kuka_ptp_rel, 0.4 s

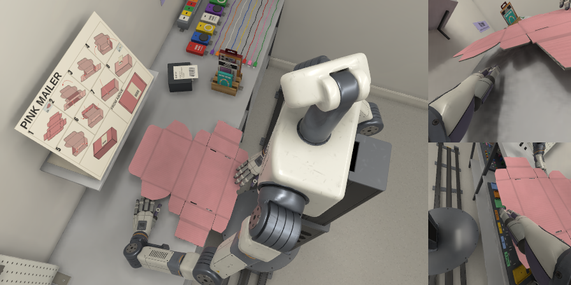R joints -49 13 -16 113 16 -39 -40, 123 -120 738, -9 -10 -99, 65 75 -14, 30, tips 55 104 74, 27 144 97, 5 154 102, -18 145 97, -39 120 88. L joints 17 20 -12 46 88 -66 -108, 492 218 729, 10 -31 -95, -29 90 -33, 30, tips 55 -104 74, 27 -144 97, 4 -153 102, -18 -145 98, -39 -119 90. Torso joints 842. Base. Camera 163 412 2122, 13 -40 -91, -94 -33 1

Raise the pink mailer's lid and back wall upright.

R: PTP_REL {A1 -0.12, A2 0.02, A3 0.01, A4 0.15, A5 -0.03, A6 0.02, A7 0.01}
R: GRIP(29.4)
R: SET_middle({middle_x -1.4, middle_y -0.5, middle_z -0.5})
L: PTP_REL {A1 5.12, A2 -6.25, A3 -2.45, A4 -7.36, A5 -1.37, A6 -0.80, A7 -3.82}
L: GRIP(29.2)
